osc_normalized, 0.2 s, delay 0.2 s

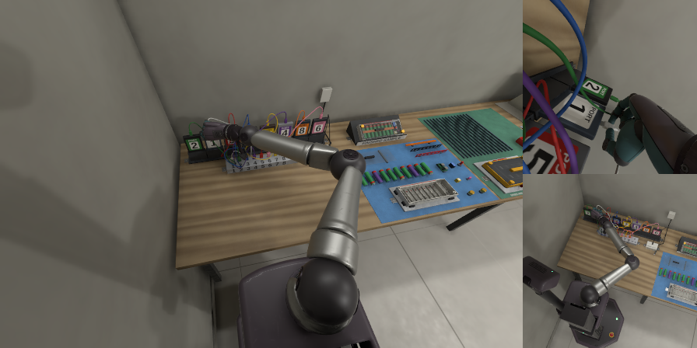R 756 221 172, 93 21 -29, -21 98 1, 1, tips 16 35 106, 18 56 109, 7 46 62, -10 43 55, -22 42 50. Base. Camera 17 139 764, 60 -12 -79, -19 -98 0

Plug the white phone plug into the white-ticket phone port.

[0.000, -0.005, 0.002, 0.050, -0.027, -0.022, 1.00, 0.000, 0.000, 0.000, 0.000, 0.000, 0.000, 0.000, 0.000, 0.000, 0.000, 0.000, 0.000, 0.000, 0.000, 0.000, 0.000, 0.000, 0.000]
